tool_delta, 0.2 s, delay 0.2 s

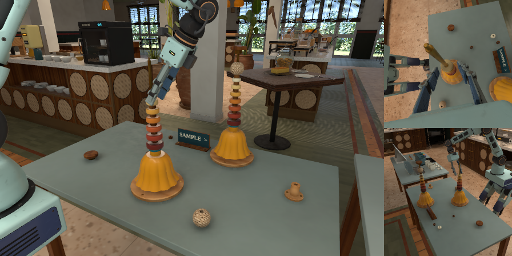R -108 188 734, -48 86 18, 35 0 94, 58. Base. Camera 524, 0 38 93, 100 0 0

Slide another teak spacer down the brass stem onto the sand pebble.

R466557532510480479500 B500500500
